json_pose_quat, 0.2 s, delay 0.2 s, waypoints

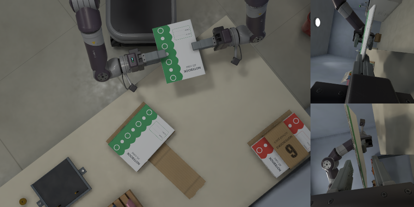R 501 97 95, -23 97 0, 0 0 -100, 43. L 469 216 98, 23 -97 1, -1 -2 -100, 3. Base. Camera 812 63 1362, -11 0 -99, 2 100 0
{"right": {"position": [0.501, 0.097, 0.095], "rotation": [0.701, -0.703, -0.081, 0.081], "gripper": 0.043}, "left": {"position": [0.469, 0.216, 0.098], "rotation": [0.078, -0.084, 0.697, -0.708], "gripper": 0.003}, "base": [0.000, 0.000, 0.000]}

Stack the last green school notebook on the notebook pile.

{"right": {"position": [0.500, 0.098, 0.095], "gripper": 0.000}, "left": {"position": [0.469, 0.217, 0.098], "rotation": [0.079, -0.083, 0.699, -0.706], "gripper": 0.000}, "base": [0.000, 0.000, 0.001]}
